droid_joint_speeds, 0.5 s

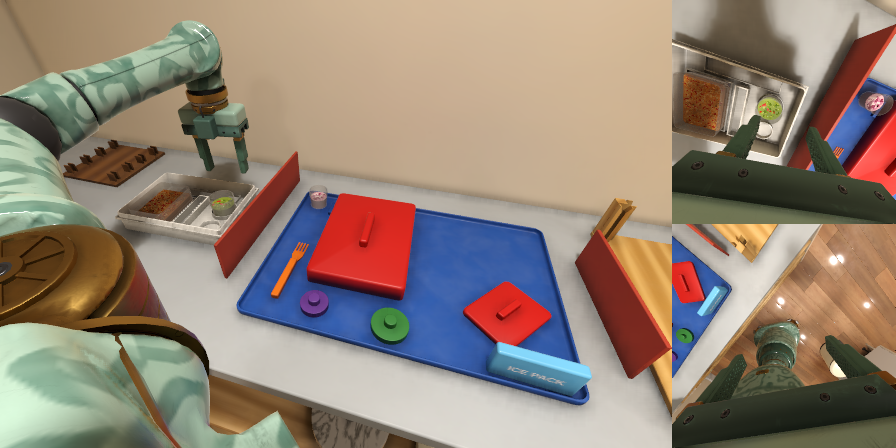R joints 138 40 -94 114 -96 119 -145, 383 -151 293, 0 0 -100, 0 -100 0, 110. L joints 98 98 -82 81 130 -118 65, 334 666 124, 1 -1 -100, 68 -73 2, 64. Torso joints 276. Base. Head 52 40. Camera 144 67 460, 48 60 -64, 78 -62 0

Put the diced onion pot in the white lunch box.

[0.00, 0.00, 0.00, 0.00, 0.00, 0.00, 0.00, 0.00, -0.08, -0.36, 0.10, -0.08, -0.03, -0.02, 0.96, 0.39, 0.000, 0.000, 0.000, 0.000, 0.00, 0.00]
